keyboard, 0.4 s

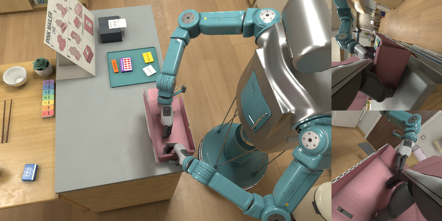R 35 1070 463, -13 99 -1, 10 0 -100, 80, tips 15 -1 124, 21 95 125, 4 94 125. L 51 1064 314, -57 82 -2, 18 10 -98, 19, tips 16 -34 123, 21 -69 125, 4 -67 125. Base. Camera 1907, 3 89 45, 100 -4 0

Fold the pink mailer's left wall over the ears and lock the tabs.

R> x15 index 0 -2 1 L> f4 k3 x15
